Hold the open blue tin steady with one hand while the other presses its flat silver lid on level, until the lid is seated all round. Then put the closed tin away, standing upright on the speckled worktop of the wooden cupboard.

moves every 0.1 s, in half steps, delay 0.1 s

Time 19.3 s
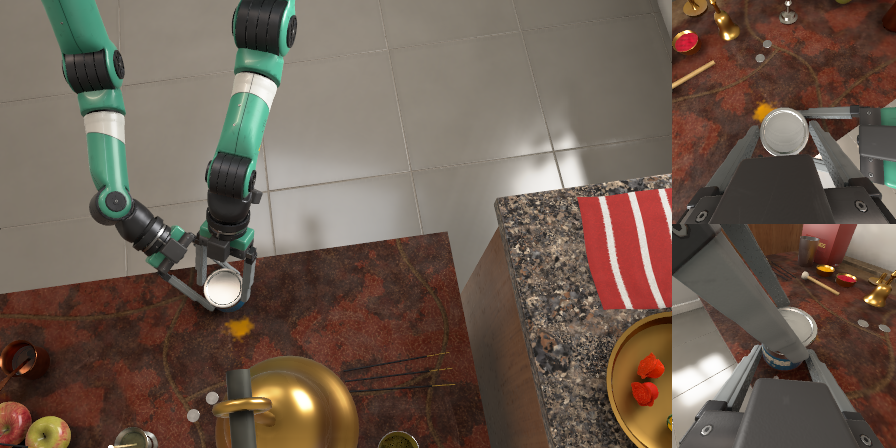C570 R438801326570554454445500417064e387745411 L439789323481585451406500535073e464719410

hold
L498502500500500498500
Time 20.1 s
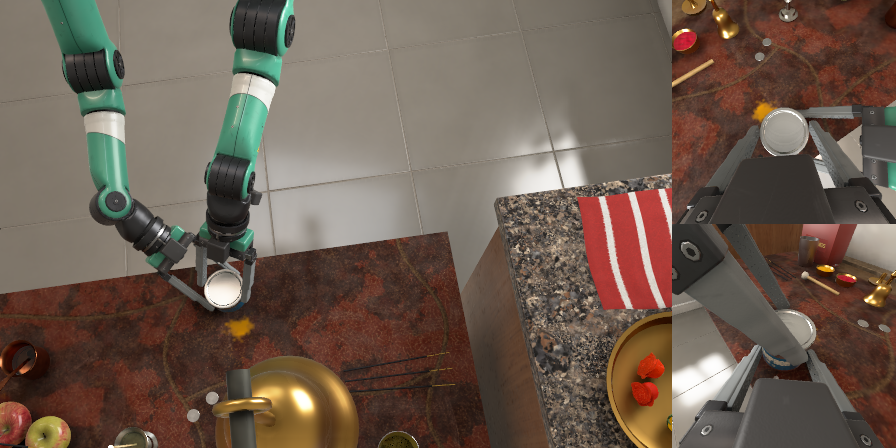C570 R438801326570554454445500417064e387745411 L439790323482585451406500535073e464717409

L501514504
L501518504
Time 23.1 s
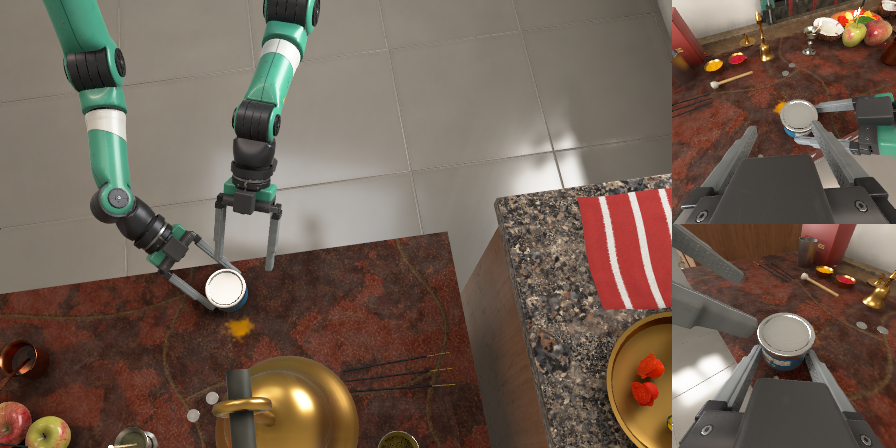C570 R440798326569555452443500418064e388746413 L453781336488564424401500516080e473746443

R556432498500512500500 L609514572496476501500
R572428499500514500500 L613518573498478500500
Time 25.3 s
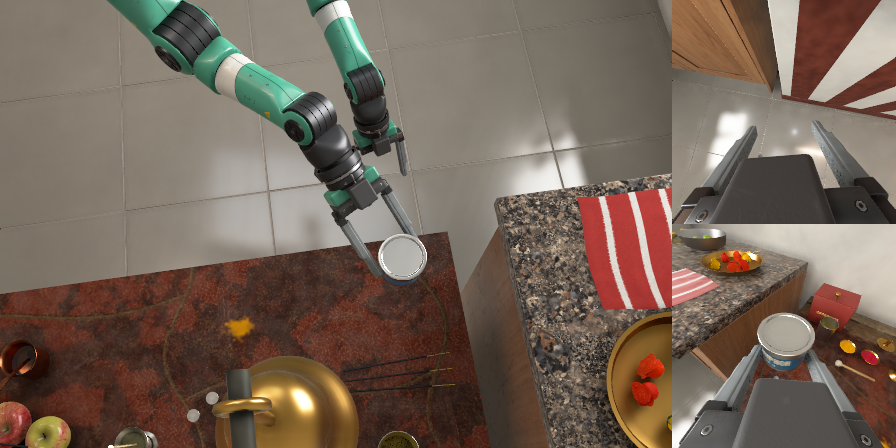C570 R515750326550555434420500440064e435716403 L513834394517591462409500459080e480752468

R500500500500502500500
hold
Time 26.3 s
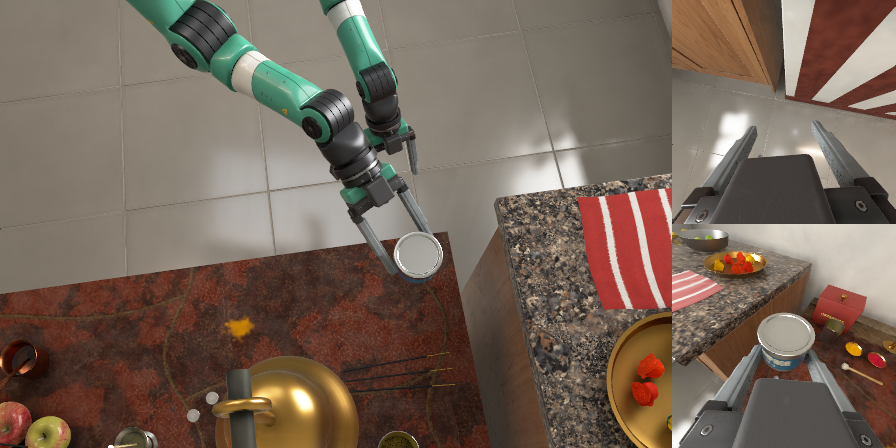C570 R523750327550555433420500440064e442716404 L522834395517591462409500459080e487752469

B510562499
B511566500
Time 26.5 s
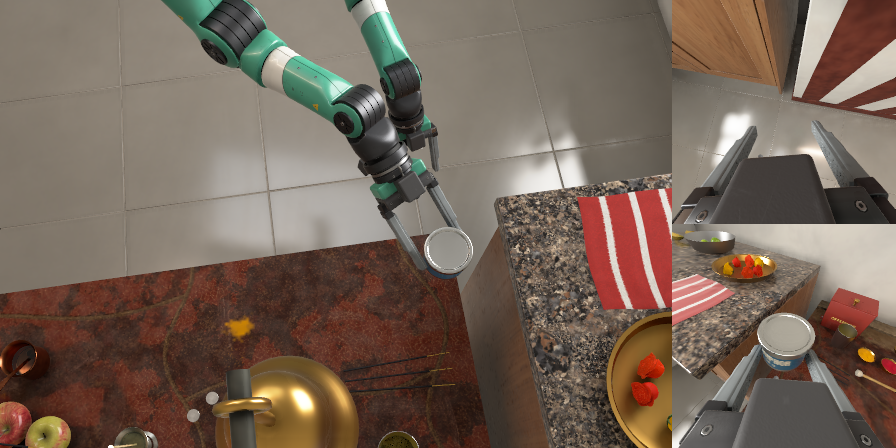C570 R535750328550555433420500440064e453716406 L534834397517591462409500459080e497752471

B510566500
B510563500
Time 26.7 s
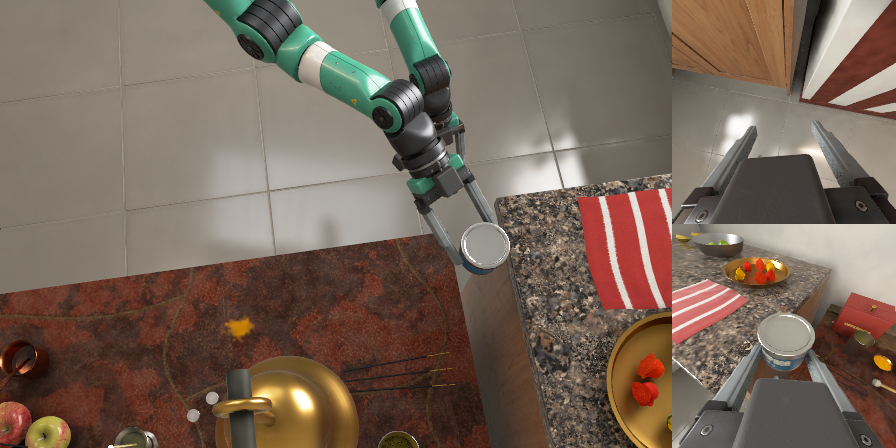C570 R553750331550555433420500440064e473716409 L551834399517591462409500459080e518752474

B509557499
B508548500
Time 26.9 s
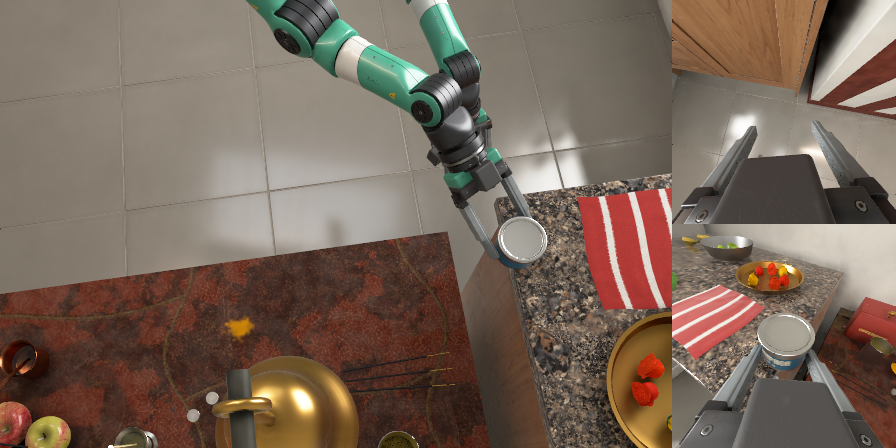C570 R565750333550555433420500440064e486716411 L564834401517591462409500459080e530752475

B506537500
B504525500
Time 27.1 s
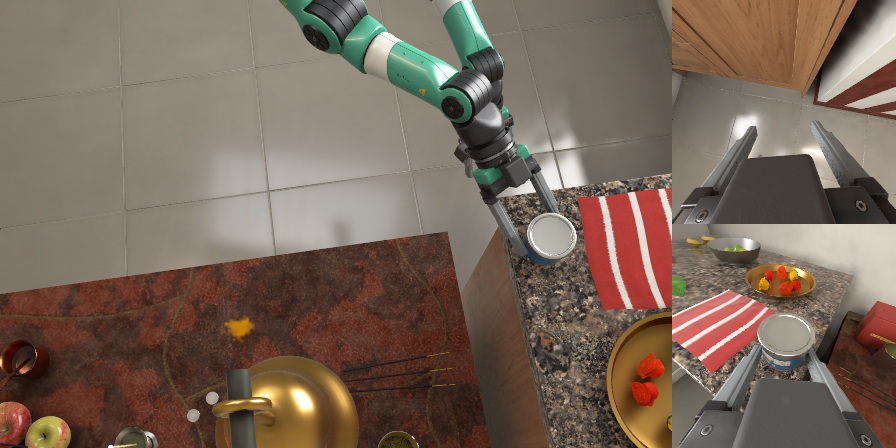C570 R572750334550555433420500440064e490716411 L571834402517591462409500459080e535752476

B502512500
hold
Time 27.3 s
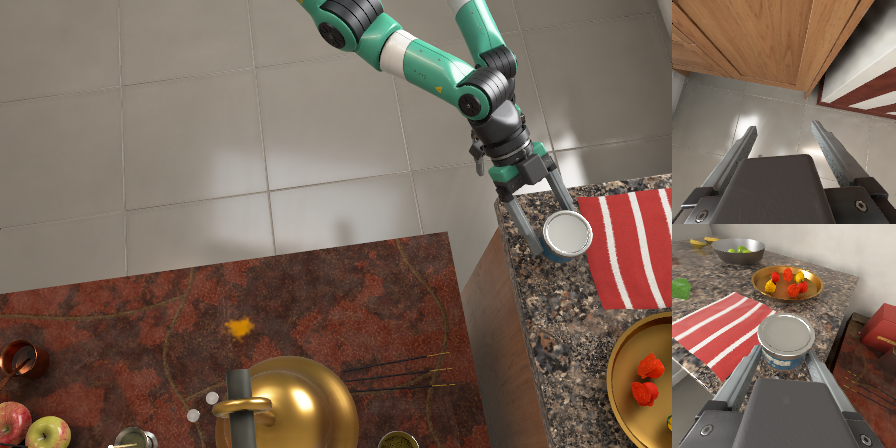C570 R577750334550555433420500441064e497716412 L576834403517591462409500459080e542752477

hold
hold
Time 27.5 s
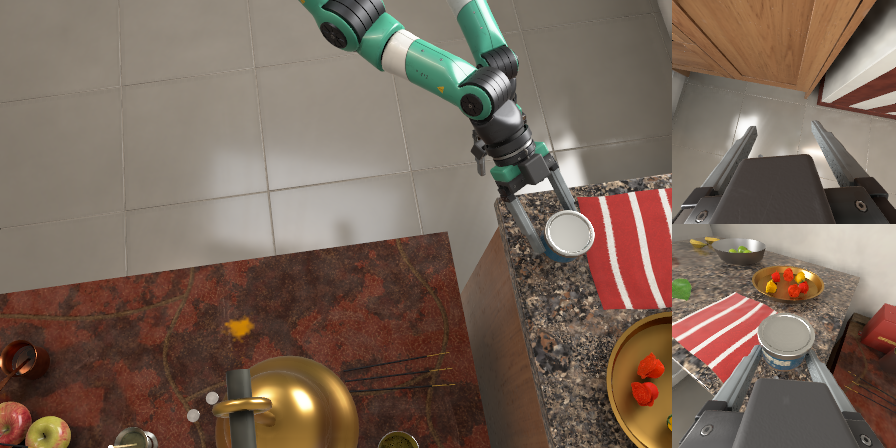C570 R576750334550555433420500440064e497716412 L574834403517591462409499459080e542752477

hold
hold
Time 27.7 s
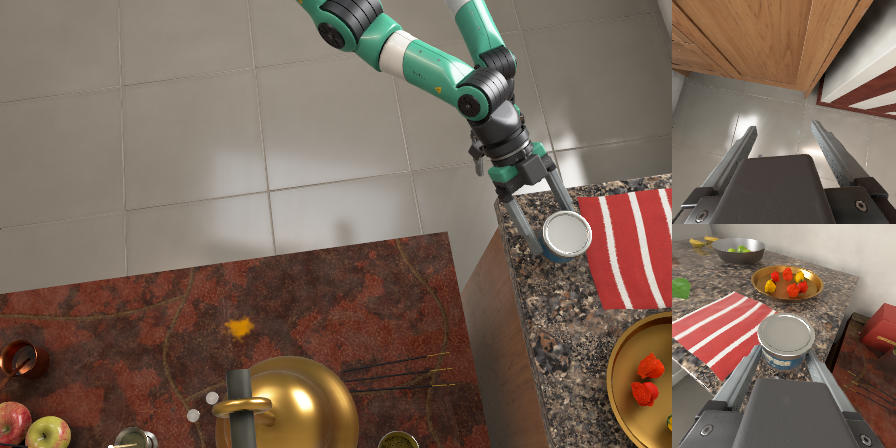C570 R576750334550555433420500440064e497716412 L575834403517591462409500459080e542752477

hold
R500506500
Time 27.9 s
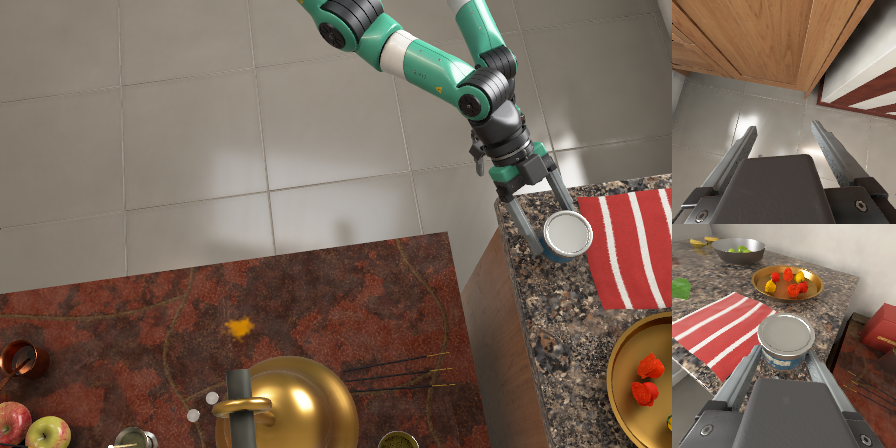C570 R576750334550555433420500440064e497716412 L575834403517591462409500459080e542752477

R500514500
R498528500
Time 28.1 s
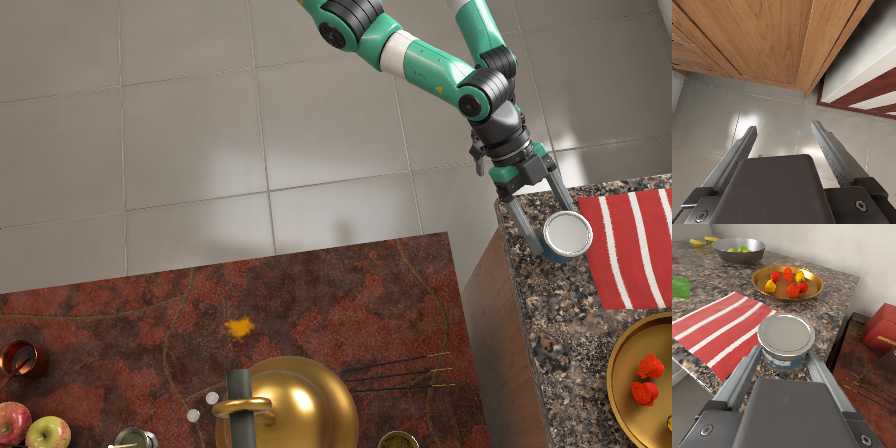C570 R576751334550555433420500440064e497716412 L575834403517591462409500459080e542752477

R498538500
R498538500498500498500
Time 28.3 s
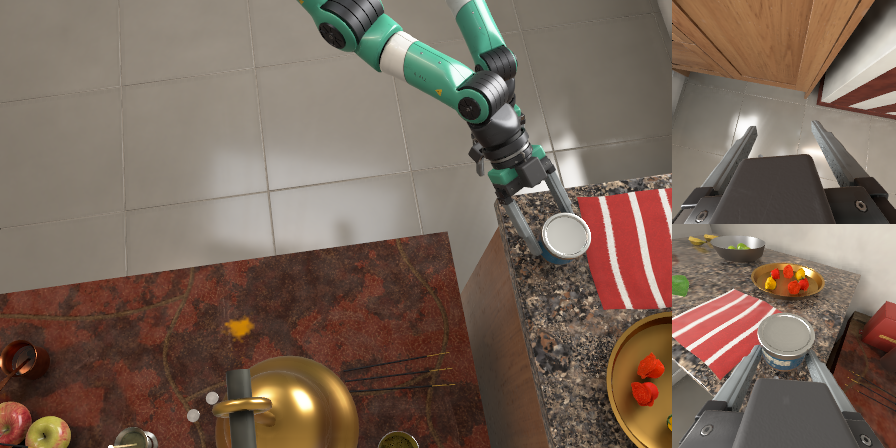C570 R576753334550555433420500440064e497716412 L575834403517591462409500459080e542752477

R498532500
R498524500
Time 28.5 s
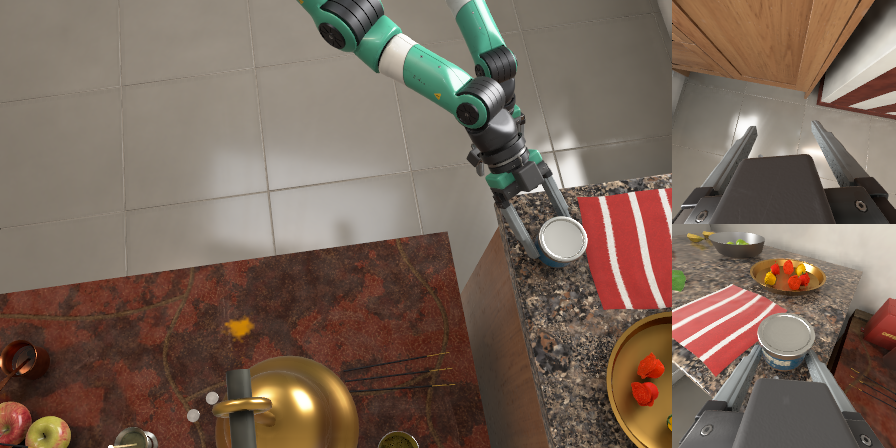C570 R576757334550554433420500440064e497716412 L575834403517591462409500459080e542752477

R500518500
R500510500
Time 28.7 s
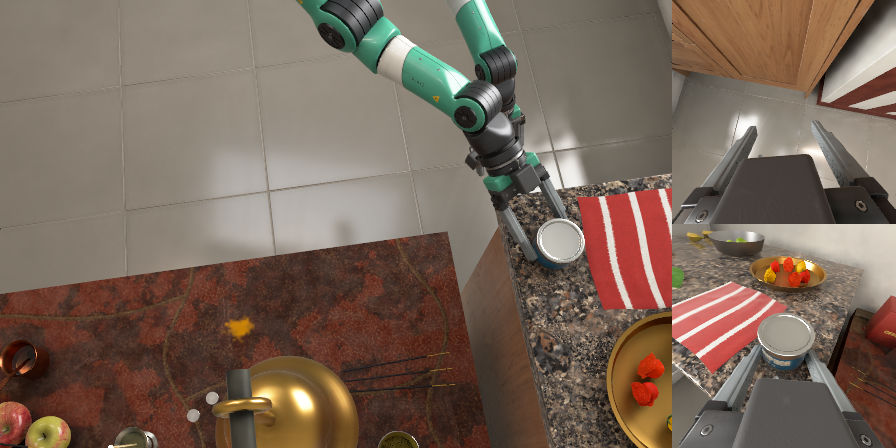C570 R576758334550554432420500440064e497716412 L575834403517591462409500459080e542752477

R500512502
hold
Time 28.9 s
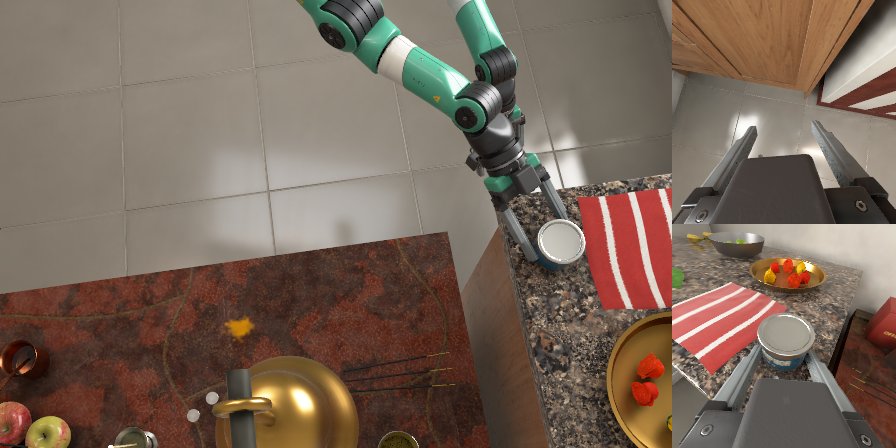C570 R576758334551553432420500440064e497716412 L575834403517591462409500459080e542752477

hold
R497512503503500503500
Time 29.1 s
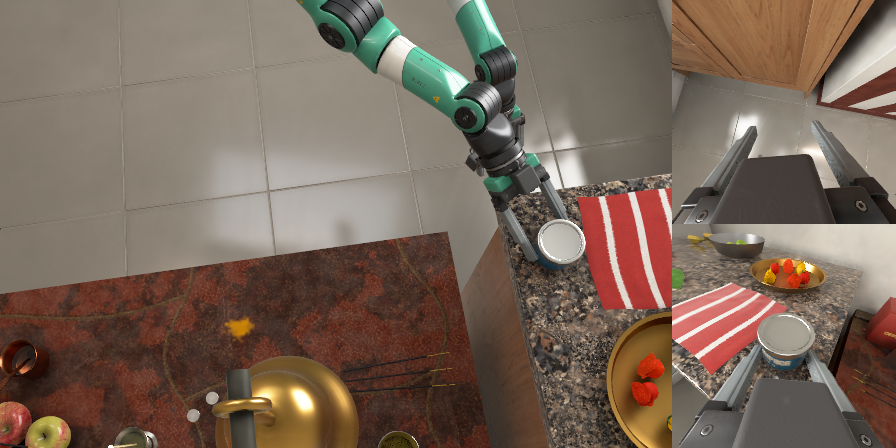C570 R576758334551553432420500440064e497716412 L575834403517591462409500459080e542752477

hold
hold
